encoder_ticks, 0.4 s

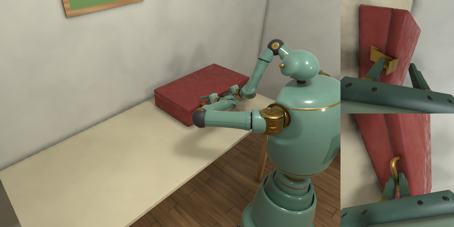R joints 132 -1 -146 115 -164 73 35, 579 -69 119, 85 -1 -53, 53 0 85, 10. L joints 95 38 -103 122 40 -98 38, 591 134 151, 91 0 -41, 41 -1 91, 59. Torso joints 256. Base. Camera -330 1157 1037, 63 -52 -57, -65 -76 -4
3551,2035,390,3353,178,2875,2443,10,3131,2479,878,3432,2505,933,2483,59,256,0,0,2048

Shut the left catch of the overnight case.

3550,2036,390,3352,178,2873,2443,7,3136,2473,880,3405,2500,961,2465,58,256,0,0,2048
